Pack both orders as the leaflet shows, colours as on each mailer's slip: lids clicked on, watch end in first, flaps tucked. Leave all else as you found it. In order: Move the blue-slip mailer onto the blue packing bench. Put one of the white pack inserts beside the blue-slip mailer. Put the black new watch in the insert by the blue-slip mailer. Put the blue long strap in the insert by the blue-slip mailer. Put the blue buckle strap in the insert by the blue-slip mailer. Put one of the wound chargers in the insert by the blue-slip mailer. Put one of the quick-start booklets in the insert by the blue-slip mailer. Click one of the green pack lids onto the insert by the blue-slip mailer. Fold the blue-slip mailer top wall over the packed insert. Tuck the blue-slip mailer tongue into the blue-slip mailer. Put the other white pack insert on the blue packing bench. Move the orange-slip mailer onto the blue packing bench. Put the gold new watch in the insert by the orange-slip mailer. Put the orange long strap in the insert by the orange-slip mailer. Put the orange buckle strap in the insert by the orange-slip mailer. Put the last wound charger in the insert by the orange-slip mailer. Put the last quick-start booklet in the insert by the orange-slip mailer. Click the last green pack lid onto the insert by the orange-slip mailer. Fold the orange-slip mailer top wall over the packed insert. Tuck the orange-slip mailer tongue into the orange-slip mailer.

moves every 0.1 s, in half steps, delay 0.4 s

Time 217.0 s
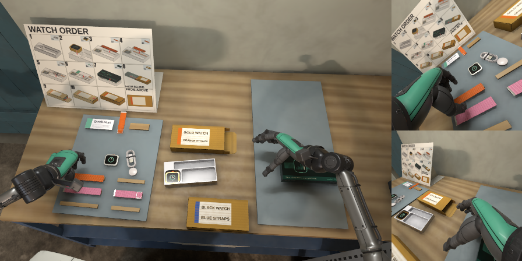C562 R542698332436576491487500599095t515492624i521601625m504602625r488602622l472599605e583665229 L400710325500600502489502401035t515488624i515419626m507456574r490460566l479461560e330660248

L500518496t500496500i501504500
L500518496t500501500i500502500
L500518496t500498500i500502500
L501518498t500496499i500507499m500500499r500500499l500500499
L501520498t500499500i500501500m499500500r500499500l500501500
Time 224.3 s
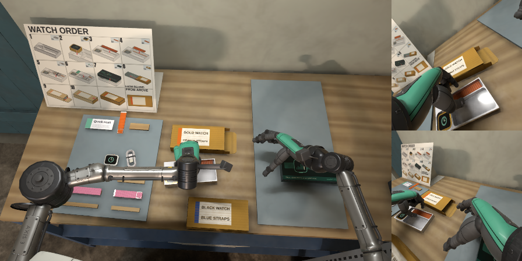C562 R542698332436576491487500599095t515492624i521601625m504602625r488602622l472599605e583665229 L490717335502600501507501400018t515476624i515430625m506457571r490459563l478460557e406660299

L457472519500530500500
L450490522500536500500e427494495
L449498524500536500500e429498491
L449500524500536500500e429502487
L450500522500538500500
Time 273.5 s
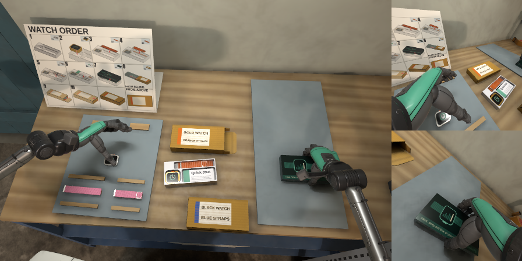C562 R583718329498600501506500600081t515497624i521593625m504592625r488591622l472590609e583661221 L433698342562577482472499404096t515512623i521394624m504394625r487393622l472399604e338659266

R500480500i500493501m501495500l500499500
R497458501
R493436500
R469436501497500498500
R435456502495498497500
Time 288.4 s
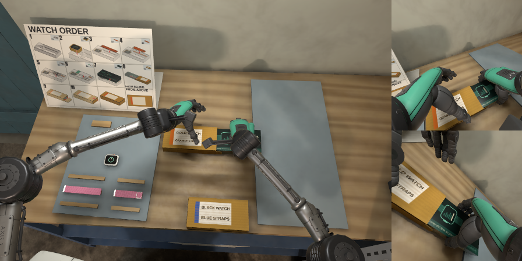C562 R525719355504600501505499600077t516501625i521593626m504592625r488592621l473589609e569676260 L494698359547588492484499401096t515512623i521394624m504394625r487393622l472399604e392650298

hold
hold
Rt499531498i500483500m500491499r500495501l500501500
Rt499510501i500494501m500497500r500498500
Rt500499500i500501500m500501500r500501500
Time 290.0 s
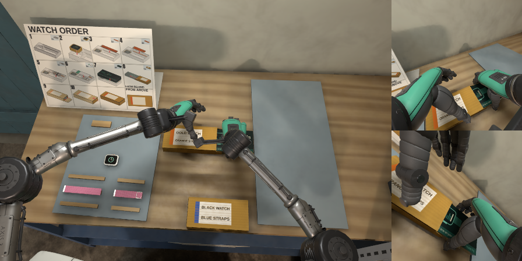C562 R519719355503600502505498600094t515492624i521601626m504601625r488602622l473596607e567678262 L494698359547588492484499401096t515512623i521394624m504394625r488393622l472399604e392650298

R515456502499502506500 L502568497e510526503
R544462500498502515500 L501550498
R571476497498502524500 L501534498
R585488496496504530500 L501520498499500502500
R579488499497504529500e527486460
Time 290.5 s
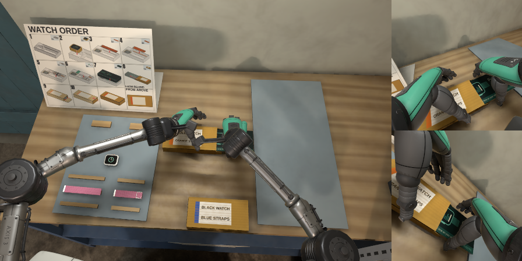C562 R520716355502600501505499600094t515492624i521601626m504601625r488602622l472599605e567676262 L494711359547588492484499401096t515512623i521394624m504394625r487393622l472399604e393656299

R548492500499502518500
R516494500 Ll500498499
hold
Ll499497498
R501500498
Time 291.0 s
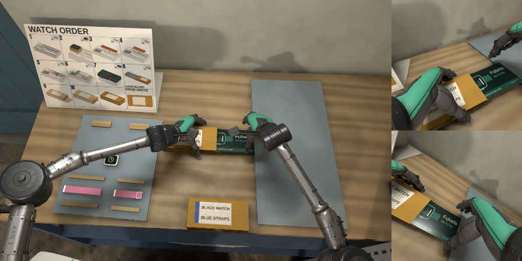C562 R536709355482598500507502600094t515492624i521601626m504601625r488602622l472599605e574673253 L495719358547588491484499401096t515512623i521394624m504394625r487393622l472399604e394659299

Ri499501500m500494500r500499500 Ll500498499
Rt499498499i497502499m500472494r500481499l500494503
Rt500497499i496503498m501450473r501451484l503468503
Rt500496499i496504498m502453457r502444460l507442483
Ri497505498m502474461r502463448l506450458
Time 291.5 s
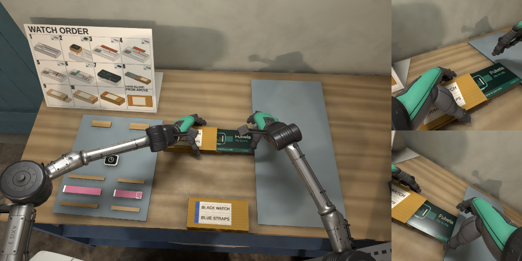C562 R538708355479598500508501600094t515492624i521601626m504601625r488602622l472599605e575672252 L495719358547588491484499401096t515512623i521394624m504394625r488393622l472398603e394659299

Rm501492479r501487463l503475456
Rm501498493l500497475
Rm501500495r500500496l500501490
R503500499t500502501i500497501m500500496l500501495 Lt500497501i500508502m500503501r500503500l500502501
R520502498t500508501i500491501 Lt500495501i500510501m500506500r500505500l500503502
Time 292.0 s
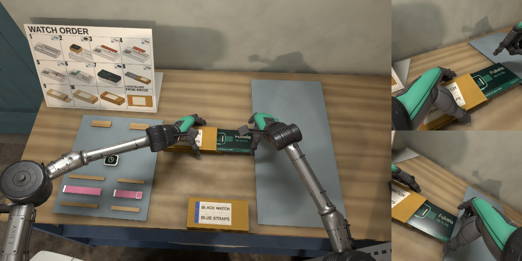C562 R538708355479598500508502600071t515488623i516602625m506545585r489541583l479542588e575672251 L495719358547588491484499401096t515512623i521394624m504394625r488393622l472395602e394659299

R537506496t500511501i500488500 Li500509501r500505500
R541512496t500513501i500489500 Lt500502500i500505500m500504500r500505500
R536520498i500490500 Li500500501m500505500r500505500l500503502
R523528497t500505499i500495500 Lm500505500r500505500l500504502
R508532498t500503498i500496500 Li500499500m500505500r500505500
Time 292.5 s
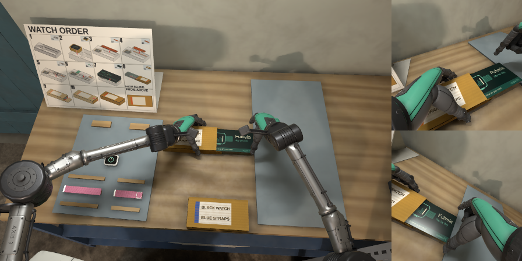C562 R540709355479598500507502600067t515490624i515599626m506543574r490540567l478539560e575672251 L495719358547588491484499401096t515510624i521401625m504397626r488396622l472397603e394659299

R501534498t500508499i500496499 L498500499i500499499m500505500r500505500l500502501
R498532499t500502500i500499500 L498504499m500505500r500505500
R497520501t500509500i500489499m500500499r500500498l501500499 Li500498500m500505500r500505500l500502501
Rt500502500i500498500m501500500r500500499l501500500 Lt500480503i499508501m500503500r500503500l500506502
Rt500504500m501500500 Lt500464504i499517502m500506500r500501500
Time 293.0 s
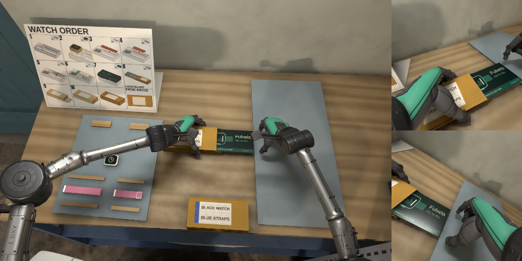C562 R547714354479598500508501600045t515504625i515585626m506543574r490540566l478539560e576673248 L495719358547588491484499401093t515512623i521403626m504404625r488404622l472402605e394659299

R499498497m500500501r500500501 Lt501452500i499523501m500510499r500506500l500499500
Lt500456500m500513499l500501501
R497500501 Lr500508500l500503502
R489498503501500505500 Ll500501501
R477498503504498509500 Lt498458499l501502501
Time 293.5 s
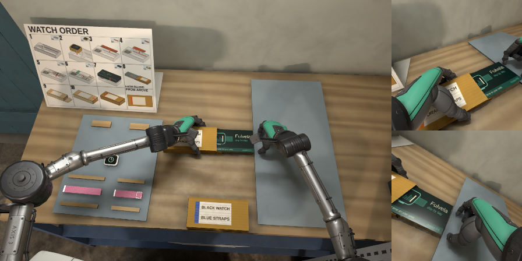C562 R547719354479598500508501600035t515512624i515579625m507543574r490540565l479539560e576675248 L495719358547588491484499401086t516508624i521406626m504407625r488408621l472406607e394660299

R464500502504498514500 Ll501503501
R452500503503498515500
R443502502501498519500
R438504504501500522500 Lt497459499r501508500l500504502
R438504504501500519500e494506510
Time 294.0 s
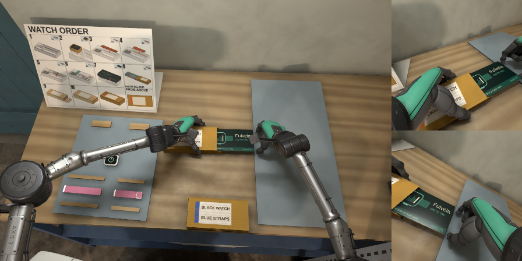C562 R545719354477597501508501600034t515513625i515580625m506543575r490540566l479539560e576675248 L495719358547588492484499401085t517506624i520405626m504406625r487408621l472403606e394660299

R436502503500500516500
R436502503501500514500 Lt496459499l500502501
R436504503502500513500
R448502502502500508500
R460500502501500505500
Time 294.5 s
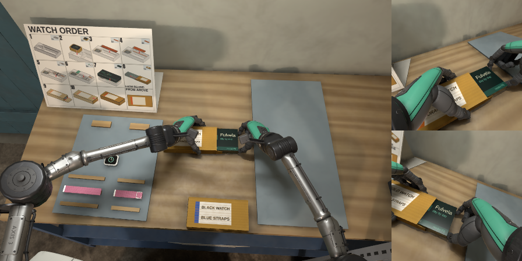C562 R529719355460592503506500600034t515513625i515580625m506543575r490540566l479539560e575678250 L495719358547588492484499401085t517506624i520405626m504406625r487408621l472404607e394660299

R471500502
R481500501499500497500
R507498500498500483500
R531498495498500471500 Lt495459500i501521501
R534498480499504474500
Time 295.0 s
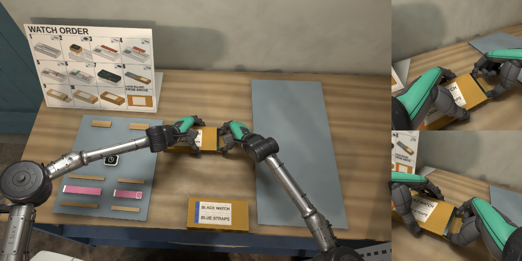C562 R514720356451587504506499600034t515513625i515580625m506543575r490540566l479539560e572681253 L494719358547588492484499401085t516506624i520405626m504407625r487408621l472403606e394660299

R525498468499506481500
R513498477 L501500498500500500500
R505498491499502497500
hold
hold
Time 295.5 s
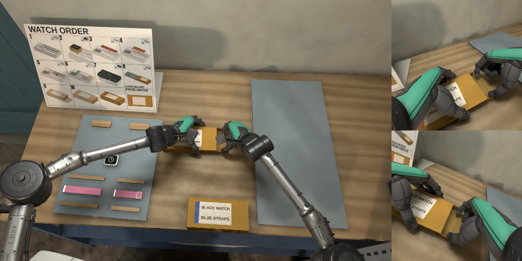C562 R517720354465594503507500600033t515514625i515580625m506543575r490540566l479539560e572679254 L494719358547588492484499401085t516506624i521406626m504407625r488408621l472403606e394660299

R496500495501506505500
R493502492501512510500
R493502489502514513500
R492500491502516513500
R490500497502522508500
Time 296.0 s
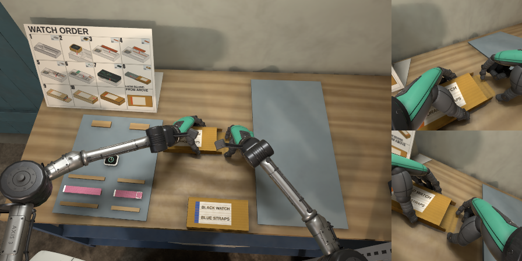C562 R519720351469595503509500600034t515513625i515580625m506543575r490540566l479539560e574678252 L495719358547588492484499401085t515507624i521406626m504407625r488408621l472403606e394660299

R486500504501526503500
R489498515500522500500
R495498525500514500500e486502524
R497500529500514500500
R495500525500518500500 Lt497459500i500520501m501512500l501504502
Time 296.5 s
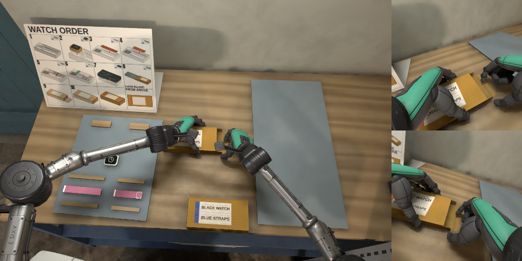C562 R516720350461592510524500597034t515513625i515580625m506543575r490540566l479539560e575679249 L495719358547588492484499401085t515507624i521406626m504407625r488408621l472403606e394660299

R496500516t501504500
R498498508
R502500508500490500500t503504500 Li500520500m501513499l500502501
R510500510500478500500t503502500
R515500513500472500500
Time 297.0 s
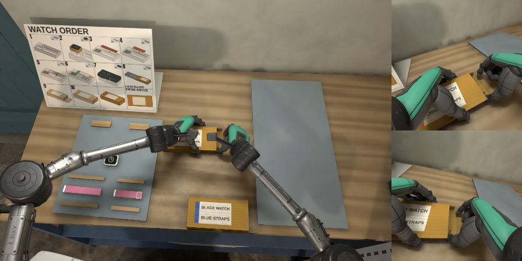C562 R515720355463591516540500592037t513510624i515580625m506543575r490540566l479539560e571681255 L494719358546588492484499401085t515507624i521406626m504407625r488408621l472403606e394659299

R515500513500472500500
R511500513500474500500t500499500
R506498513500474500500
R505498515500476500500
R505500512500476500500
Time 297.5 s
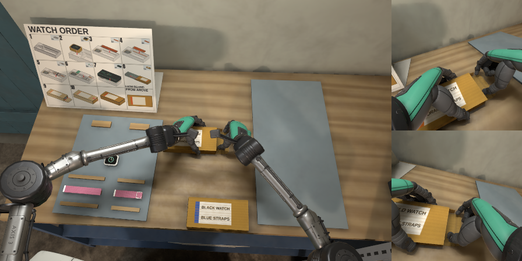C562 R516720358461591512529500596033t515515624i515580625m506543575r490540566l479539560e571680256 L495719358547588492484499401085t515507624i521406626m504407625r488408621l472403606e394659299

R498500508500474500500 Lt498460500l500504502
R492500502500470500500
R491500499500468500500
R490500497499470502500
R492500486500476500500
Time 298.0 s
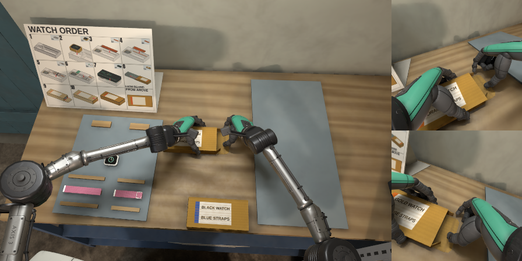C562 R518720362460592502506500600033t516514624i515580625m506543575r490540566l479539560e569680258 L495719358547588492484499401085t515507624i521406626m504407625r488408621l472403606e394659299

R493500473500484500500
R493500468500486500500 L500500500
R491500472500484500500
R493500484i500497500
R497500494499498502500i500497500
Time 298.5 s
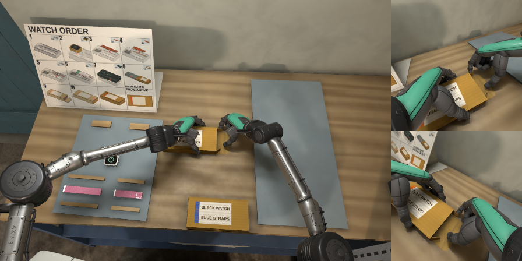C562 R516720361460591492479500598033t516514624i515581625m506543575r490540566l479539560e567681261 L495719358546588492484499401085t515507624i521406626m504407625r488408621l472403606e394659299

R515500497496514507500
R533500498497526514500i501498501e519492474
R539500500497532517500i501500501
R539502500496534519500i500501500
R539504500499534518500
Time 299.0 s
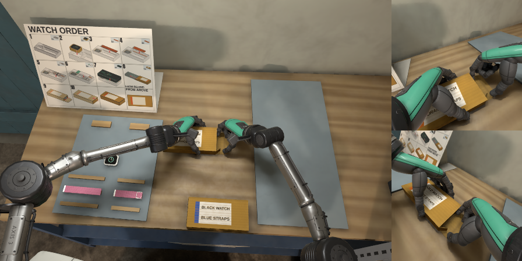C562 R515720355461591489471499596034t516514624i514580625m506543575r490540566l479539560e568682259 L494719358546588492484499401085t515507624i521406626m504407625r488409621l472403606e394660299

R538502499501530519500 Lt499460500m500512499r500508501
R524504498501520519500 L498494499500500493500
R508504498501508519500 L496488500499500486500
R497504501500500512500 L493484500498500483500r501507500
R493502500 L491484499497500485500
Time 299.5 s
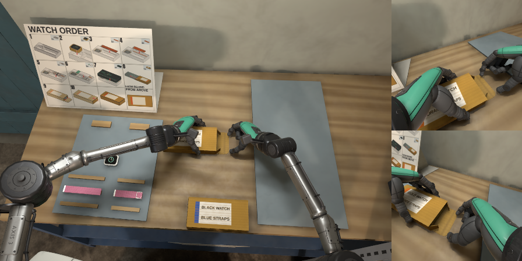C562 R524720355446584499499500600033t516514624i515580625m506543575r490540566l479539560e574680250 L495719358547588492484499401085t515507624i521406626m504407625r488408621l472403606e394659299

R487500499 L496488500499500490500
R484500500
R486500501 L503502499499500502500
R488498500 L503506499500500507500
R488498500 L504508500501500510500
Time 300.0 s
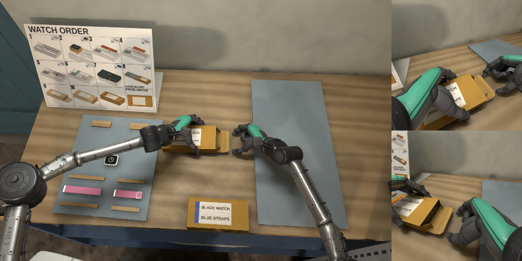C562 R526721355436577505507500600033t516514624i515580625m506543575r490540566l479539560e575681247 L494716358555583491484500401085t515507624i521406626m504407625r488409622l472404606e389661299

R490498501 L504510500501500510500
R493498500 L505510499499500509500e520490502
R493498500 L505510499499500509500
R484490500500500493500 L504510498
R474482501500500484500i501500500 L504514498501500503500
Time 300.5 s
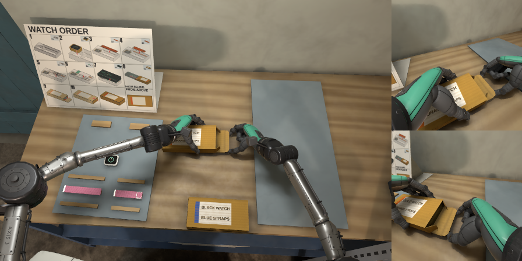C562 R523721355436577504507500600033t515514624i515580625m506543575r490540566l479539560e574682248 L494717358552585492484500401085t515507624i521406626m504407625r488409622l472404606e391661299

R466478503500500477500t502499500
R464480502499500474500t503499500i502499500
R467478502501500475500 L505506496
R469480501501498475500t506499501i504498501 L508504493
R483498502499498474500t502500500 L507502495t500461501i500518501
